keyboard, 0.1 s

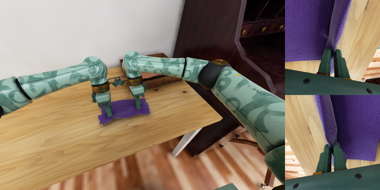R -23 406 319, 8 95 -29, -30 30 91, 7. L -155 406 276, 10 95 -29, 29 -30 -91, 9. Base. Head -14 46. Camera 1238, 0 72 70, 100 0 0

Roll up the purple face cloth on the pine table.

R> s1 x3 L> s1 x3 B -14 -1 0.0
